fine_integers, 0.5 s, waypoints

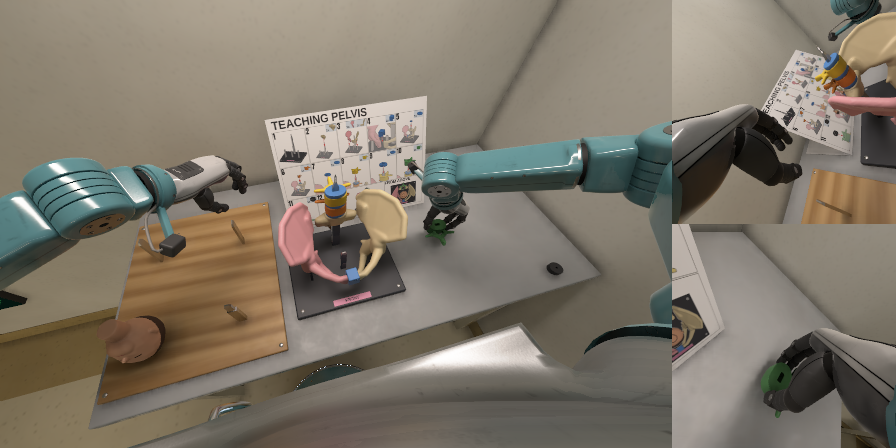R 428 -376 45, 1 14 -99, -5 -99 -14, 41, tips 15 18 124, 24 74 125, 6 73 125. L 500 100 220, 31 -11 -95, -66 69 -29, 32, tips 15 -23 125, 23 -70 126, 7 -70 125. Base. Head -15 55. Camera 143 -19 577, 55 -15 -82, -26 -97 0
42794,-37616,4526,-30009,796,-61,4054,1545,1832,12448,2355,7426,12541,604,7347,12542,49955,10006,21976,-11041,26586,-3186,3175,1480,-2343,12457,2348,-7036,12579,653,-7000,12523,0,0,0,-2605,9616

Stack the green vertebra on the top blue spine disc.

43054,-37005,13709,-29102,-7457,476,2565,1606,3093,12263,2295,6814,12457,605,6649,12367,49952,10006,21983,-11040,26585,-3186,3150,1493,-2323,12460,2351,-7041,12577,651,-7068,12547,-16,8,0,-2604,9614
